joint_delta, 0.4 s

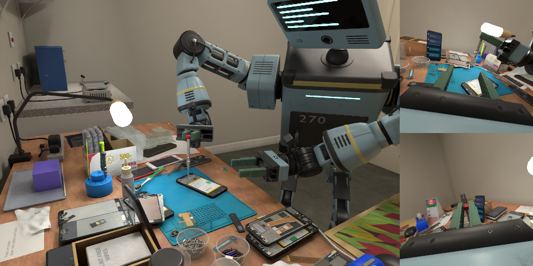R joints -6 131 -10 126 -54 -81 -17, 556 -382 932, 96 18 21, 19 -98 0, 12. L joints 126 -6 -123 90 -36 -47 -41, 525 -243 845, 51 -86 0, -86 -51 0, 59. Torso joints 286. Camera 1233 -104 1169, -90 -33 -30, -34 94 0

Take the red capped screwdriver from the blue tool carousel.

R484504518469338548587488 L500499500500500500500500
